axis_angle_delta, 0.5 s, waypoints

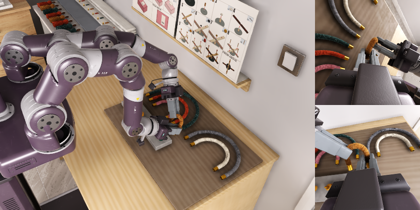R 516 -197 95, 85 -2 -53, 1 -100 6, 15. L 545 -140 113, -21 -61 -76, -82 -31 47, 17. Base. Camera 36 -864 973, 37 64 -67, 86 -50 0

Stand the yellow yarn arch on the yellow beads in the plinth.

right position: 0.0 -0.1 0.1; rotation: 0.58 -0.39 0.72 0.5; gripper: 2.9
left position: 0.0 0.0 0.0; rotation: 0.60 -0.68 0.43 0.1; gripper: 0.0
base: 0.0 0.0 0.0
